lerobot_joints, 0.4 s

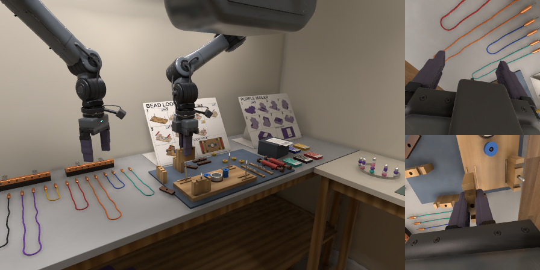R joints 70 11 -118 104 -63 -26 92, 282 -35 144, 0 0 -100, -100 0 0, 16. L joints 86 38 -132 104 -47 -13 -162, 390 239 160, 0 0 -100, 72 -70 0, 94. Torso joints 776. Base. Camera -459 417 457, 78 -56 -28, -57 -82 2
{"right_j1.pos": 70.1, "right_j2.pos": 11.4, "right_j3.pos": -117.9, "right_j4.pos": 104.3, "right_j5.pos": -63.5, "right_j6.pos": -26.4, "right_j7.pos": 91.7, "right_grip.pos": 17, "left_j1.pos": 86.5, "left_j2.pos": 37.9, "left_j3.pos": -132.4, "left_j4.pos": 104.3, "left_j5.pos": -46.7, "left_j6.pos": -12.9, "left_j7.pos": -161.7, "left_grip.pos": 100, "t1.pos": 776.2, "forward.pos": 0.0, "left.pos": 0.0, "turn_left.pos": 0.0}

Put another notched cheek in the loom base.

{"right_j1.pos": 68.9, "right_j2.pos": 11.2, "right_j3.pos": -118.6, "right_j4.pos": 102.6, "right_j5.pos": -62.1, "right_j6.pos": -27.0, "right_j7.pos": 90.1, "right_grip.pos": 11, "left_j1.pos": 86.5, "left_j2.pos": 37.9, "left_j3.pos": -132.4, "left_j4.pos": 104.3, "left_j5.pos": -46.7, "left_j6.pos": -12.9, "left_j7.pos": -161.7, "left_grip.pos": 100, "t1.pos": 776.2, "forward.pos": -0.1, "left.pos": 0.0, "turn_left.pos": 0.0}
